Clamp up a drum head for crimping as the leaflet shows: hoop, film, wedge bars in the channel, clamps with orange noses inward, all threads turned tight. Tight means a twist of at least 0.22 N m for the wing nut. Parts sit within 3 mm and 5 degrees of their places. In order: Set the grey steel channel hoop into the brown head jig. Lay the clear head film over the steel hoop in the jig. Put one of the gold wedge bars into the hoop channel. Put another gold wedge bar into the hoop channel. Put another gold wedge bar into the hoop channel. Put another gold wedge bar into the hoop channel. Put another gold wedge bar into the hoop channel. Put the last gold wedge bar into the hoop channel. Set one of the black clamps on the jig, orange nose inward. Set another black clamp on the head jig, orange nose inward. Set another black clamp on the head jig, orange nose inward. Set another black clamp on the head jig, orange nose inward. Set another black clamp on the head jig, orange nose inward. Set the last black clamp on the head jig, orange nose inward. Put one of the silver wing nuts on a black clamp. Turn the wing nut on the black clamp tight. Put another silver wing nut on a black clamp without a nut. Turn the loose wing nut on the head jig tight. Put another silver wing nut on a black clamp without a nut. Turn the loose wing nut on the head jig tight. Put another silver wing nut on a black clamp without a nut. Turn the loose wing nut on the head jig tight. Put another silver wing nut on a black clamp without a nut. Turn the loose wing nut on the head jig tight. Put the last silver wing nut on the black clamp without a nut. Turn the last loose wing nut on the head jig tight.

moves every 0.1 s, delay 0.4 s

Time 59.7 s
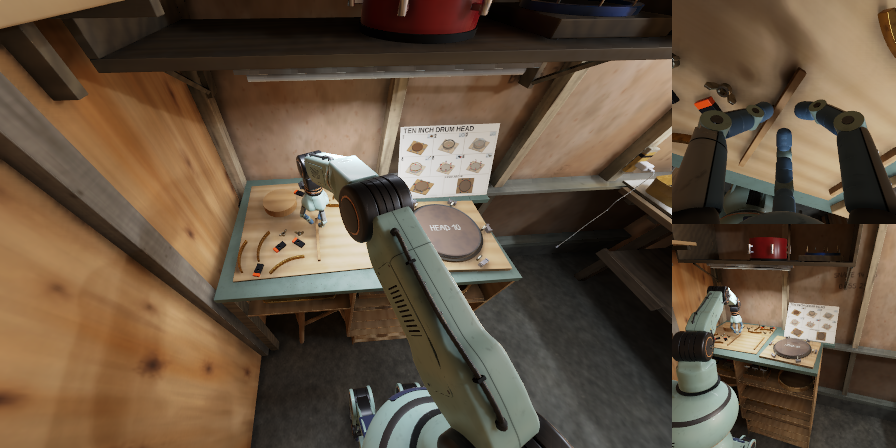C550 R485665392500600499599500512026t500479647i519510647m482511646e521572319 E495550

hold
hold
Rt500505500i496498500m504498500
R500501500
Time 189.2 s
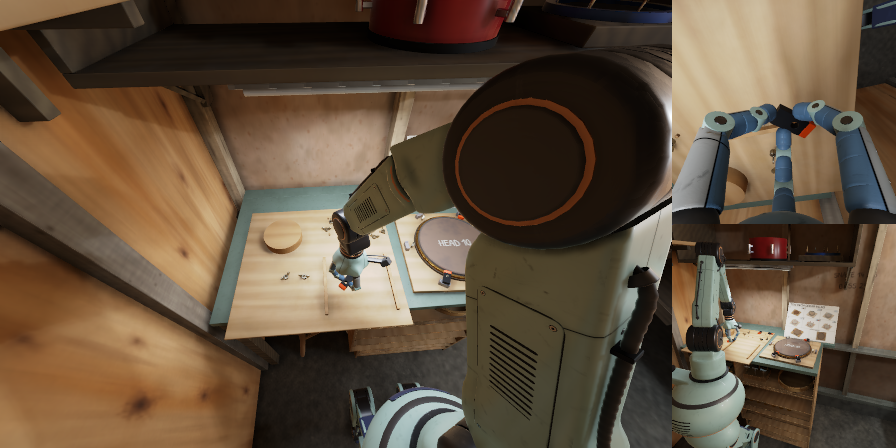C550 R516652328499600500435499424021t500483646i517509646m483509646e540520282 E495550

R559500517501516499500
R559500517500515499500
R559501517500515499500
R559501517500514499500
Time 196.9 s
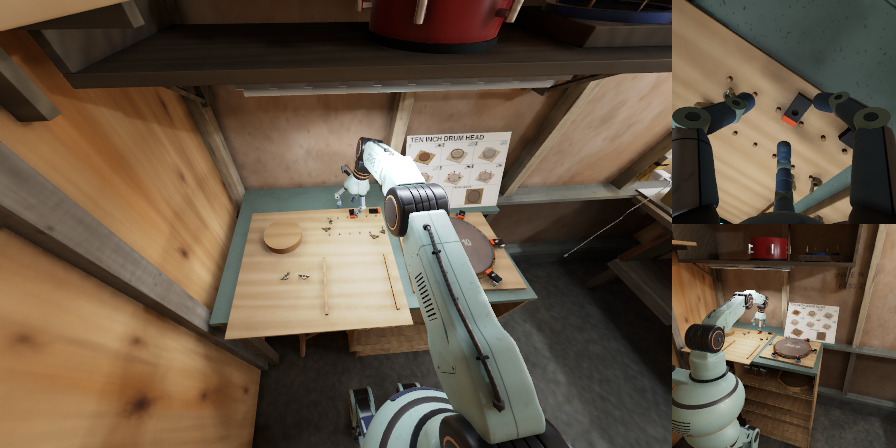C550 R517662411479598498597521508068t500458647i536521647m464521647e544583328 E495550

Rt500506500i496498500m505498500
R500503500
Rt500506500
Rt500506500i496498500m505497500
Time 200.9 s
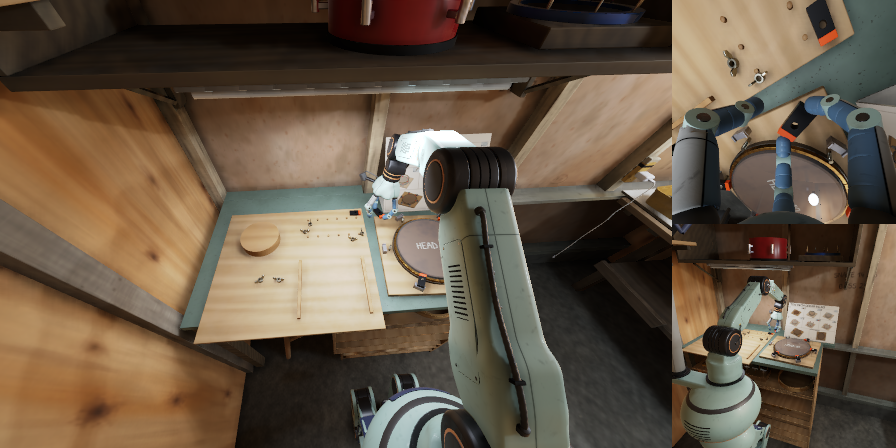C550 R542652394482598489583520552049t500468647i529516646m471516647e553557320 E495550

Rm511498497 B501475500
Ri488499497 B501480500
B501484500
B501489500
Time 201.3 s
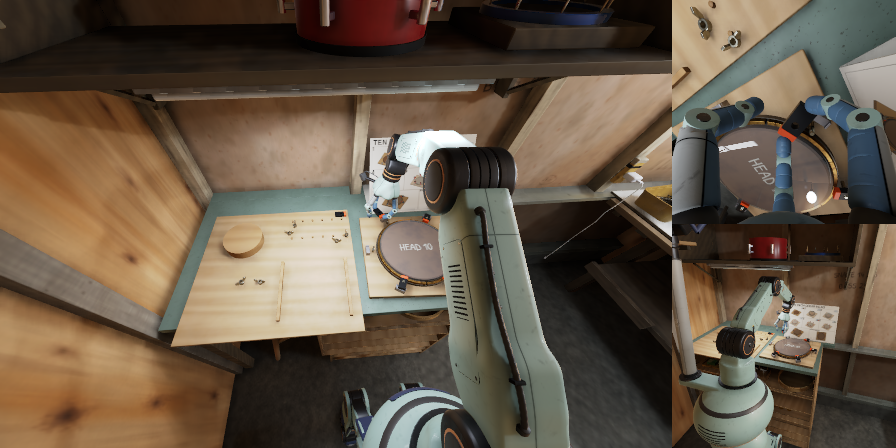C550 R542652394482598489583521552050t500468647i529516647m472516647e553557320 E495550

Ri487498497m512498497
hold
hold
hold
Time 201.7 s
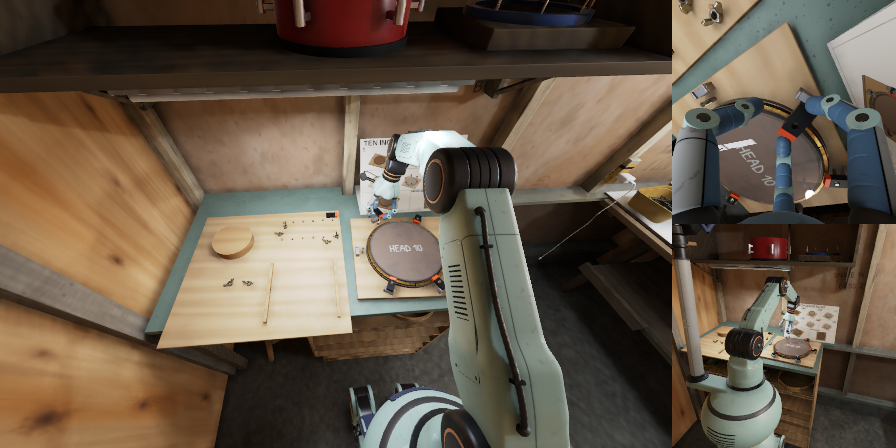C550 R541652394482598489583521552050t500468647i529517647m471516647e554557320 E495550

hold
Ri486498496
Rm513498497
hold
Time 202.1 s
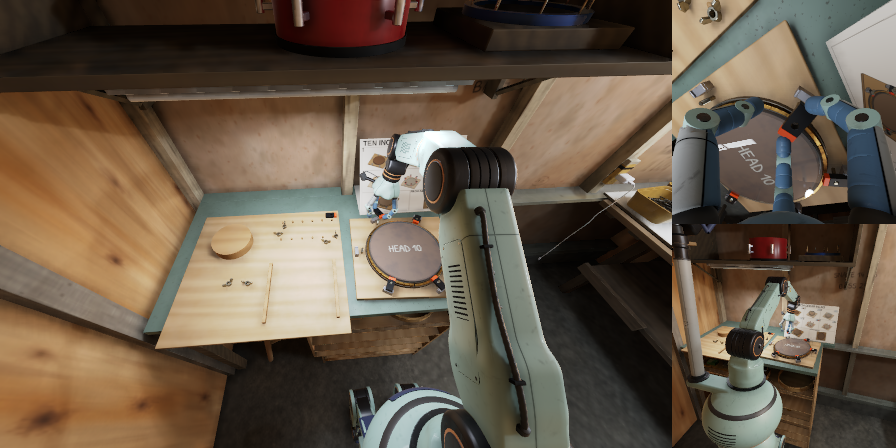C550 R542652394482598489583520552049t500468647i529517647m471516647e555557320 E495550

hold
R501507500
R501513500i486498496
R501510500
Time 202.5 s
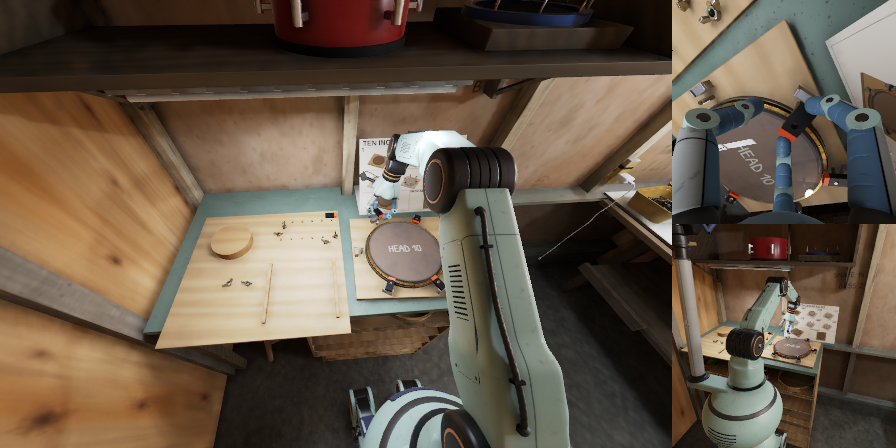C550 R542652394482598489583520552049t500468647i529516647m471516647e555557320 E495550

Ri485497496m514498496
R500500500
Rm514497496
R500501500500499500500m515497496
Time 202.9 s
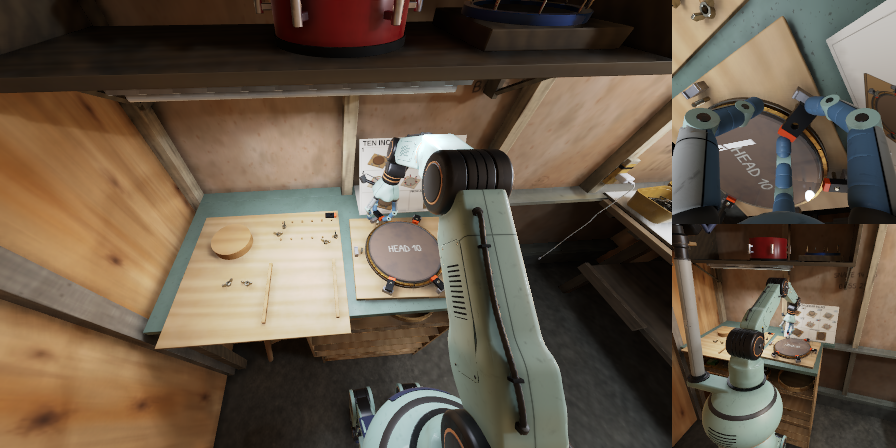C550 R542656394482598489583521552049t500468647i529516647m471516647e555559321 E495550

R499505499499496500500
R499509498499494500500
R499509499499495500500
R500507500
R500503500i485498496m516497495
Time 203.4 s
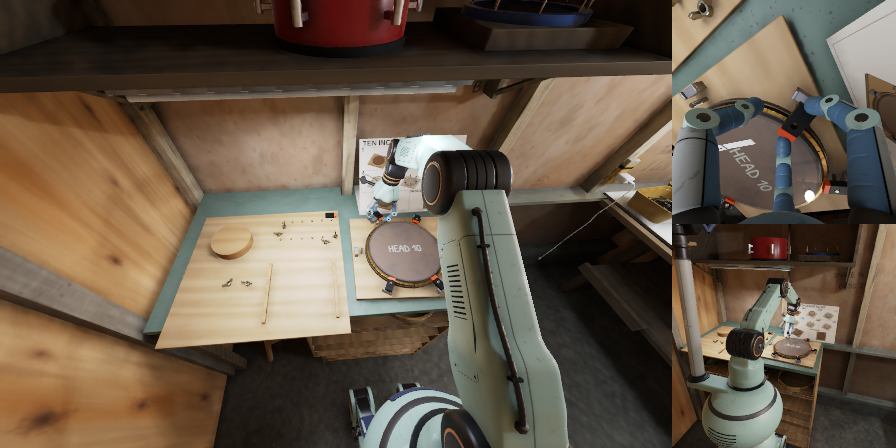C550 R542656394483598489582521553049t500468647i528516647m471516647e555560322 E495550

hold
hold
Ri484497496m516497495
R500502500499500499500
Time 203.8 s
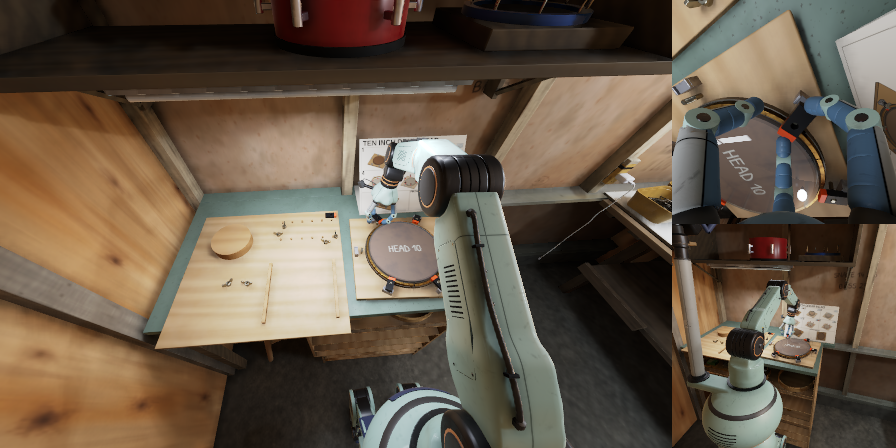C550 R542660393483598487579521558049t500468647i528516647m471516647e555562323 E495550

R500503501497500498500
R499504501496500498500m517497495
R499504501496500498500t500494500i489501496m511501496
Rt500490500i494503497m506503497
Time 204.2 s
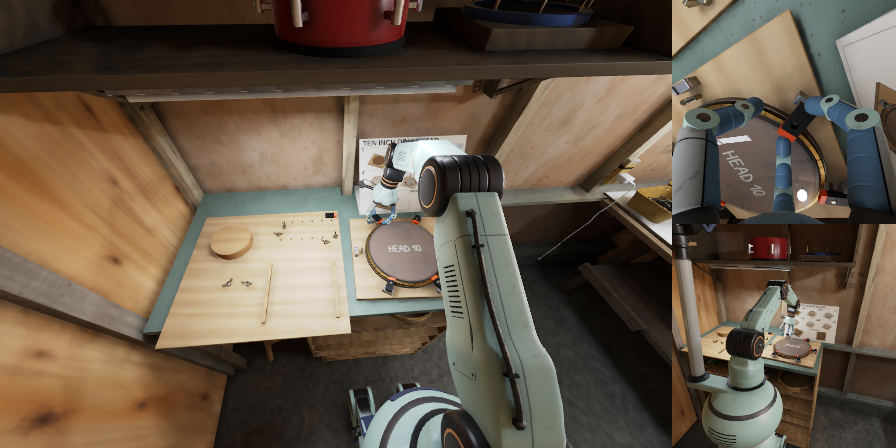C550 R542660393483598487579521557049t500468647i529516647m471516647e555562323 E495550

Ri495504497m505504497
Ri496504498m504504498
Ri497504499m503504499
Ri499504499m501504500
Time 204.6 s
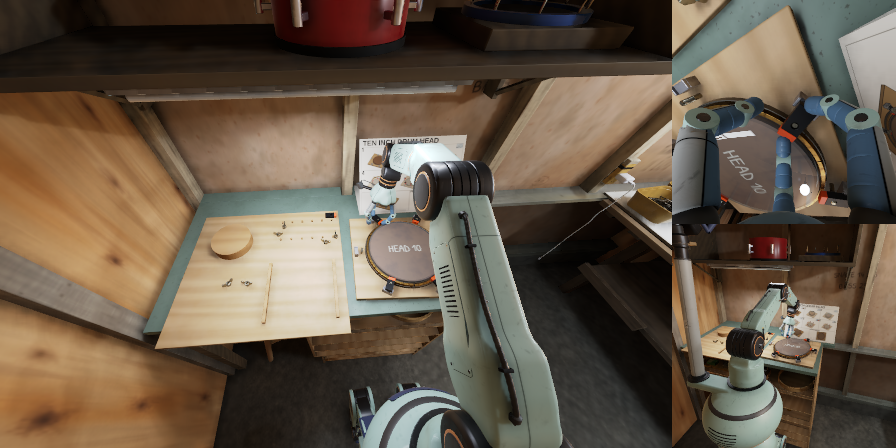C550 R541661393486597482580522556050t500467647i529516647m471516646e554567325 E495550

Ri500504500m500504500
Ri501502500m499503501
Ri502502501m498502501
Rm498502501
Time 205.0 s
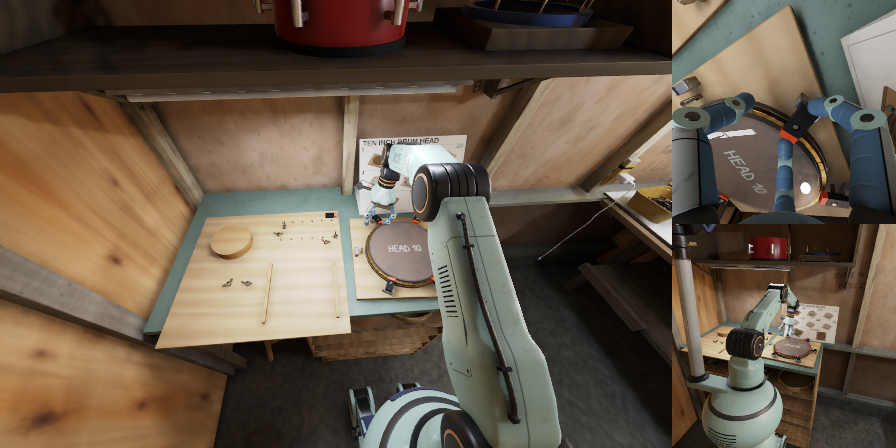C550 R541661393486597481580522556059t500458647i530520645m470520645e554567325 E495550

R500498500i504499501m497501501
R499489500500498500500i505498501m496501501
R497480500502493501500m496498501
R491481500505477503500m497498500
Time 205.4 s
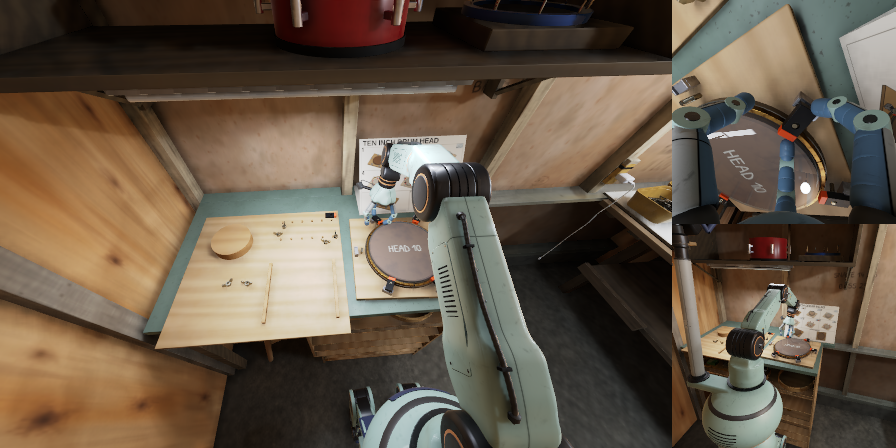C550 R541661394486597481580522556063t500458647i531523645m469523646e554567325 E495550

R485489500508461505500
R482496501510452505500
R482499501511449505500
R481499502510448505500
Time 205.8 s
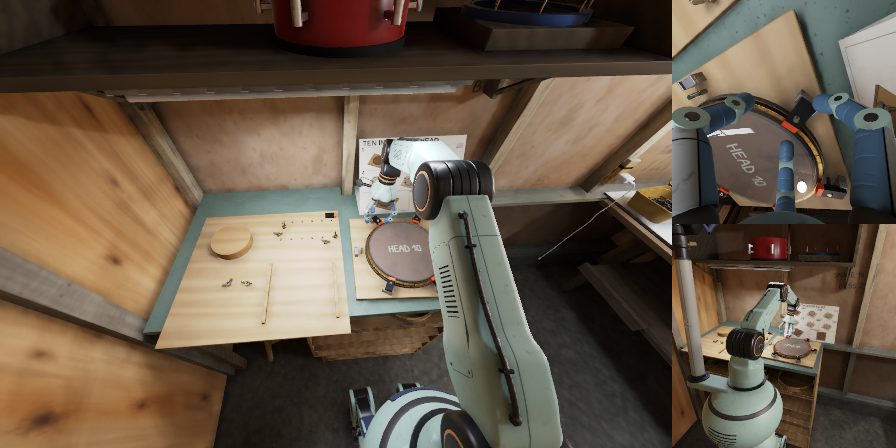C550 R541657394487597482577521560067t500458647i535521647m466523647e553564324 E495550

R481500502509449503500
R481501502509449502500
R481501503509448502500
R481501505509448501500
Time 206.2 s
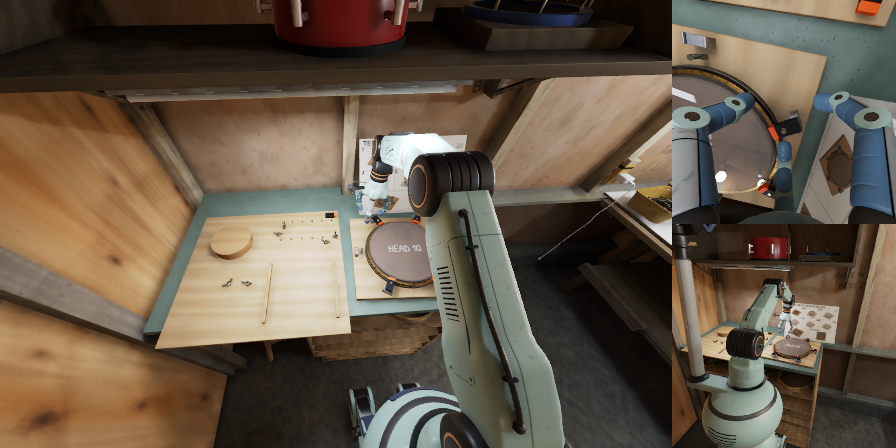C550 R534654394490599488520513597068t500458647i536521647m464521647e549559321 E495550

R481502506508448500500
R481503507508447499500
R481504509508448498500
R481505510508448497500
